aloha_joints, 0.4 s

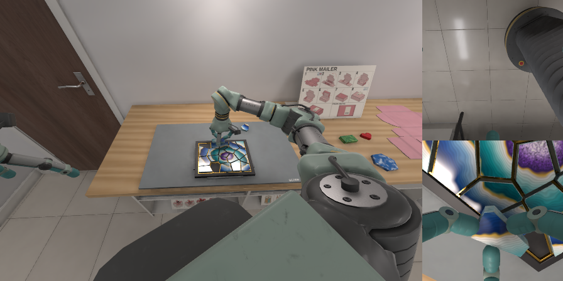R joints 57 51 -60 95 -148 116 103, 498 -337 56, 0 0 -100, 24 97 0, 30, tips 0 -23 132, 21 11 132, -20 10 132. L joints 106 49 -81 120 -116 129 -62, 395 220 316, 0 0 -100, 0 -100 0, 142, tips 0 82 147, 71 -41 147, -71 -41 147. Torso joints 428. Base. Head -31 48. Camera 94 -41 612, 57 -34 -75, -51 -86 0
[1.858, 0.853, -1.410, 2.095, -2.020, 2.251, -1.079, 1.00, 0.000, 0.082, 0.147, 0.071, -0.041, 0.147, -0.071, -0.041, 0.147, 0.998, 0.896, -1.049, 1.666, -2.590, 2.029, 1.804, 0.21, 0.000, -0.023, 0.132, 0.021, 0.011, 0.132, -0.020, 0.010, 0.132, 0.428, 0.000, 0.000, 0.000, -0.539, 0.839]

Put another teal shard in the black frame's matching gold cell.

[1.859, 0.853, -1.408, 2.097, -2.018, 2.252, -1.077, 1.00, 0.000, 0.082, 0.147, 0.071, -0.041, 0.147, -0.071, -0.041, 0.147, 1.088, 0.748, -1.174, 1.594, -2.579, 1.996, 2.198, 0.11, 0.000, -0.018, 0.129, 0.011, 0.006, 0.125, -0.008, 0.008, 0.126, 0.428, 0.000, 0.000, 0.000, -0.537, 0.838]
